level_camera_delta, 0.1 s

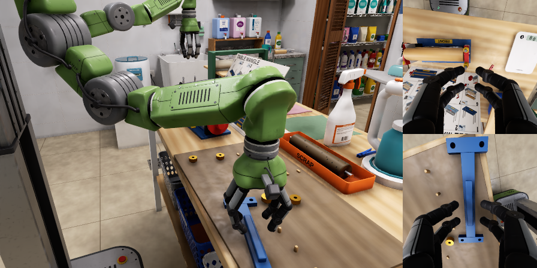R 101 374 423, 0 100 0, -100 0 -8, 39, tips 19 -28 146, 18 28 146, -18 28 147, -18 -27 147. L -50 163 1228, 1 100 0, -41 1 91, 19, tips 18 18 146, 18 -18 147, -18 -18 147, -18 18 147. Base. Camera 443, -1 40 91, 100 1 0

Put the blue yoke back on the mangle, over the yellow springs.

R500522500501500500499t500500500i500500500m500500500r500500500 L500500500500500500501t500500500i500500500m500500500r500500500 B500500500
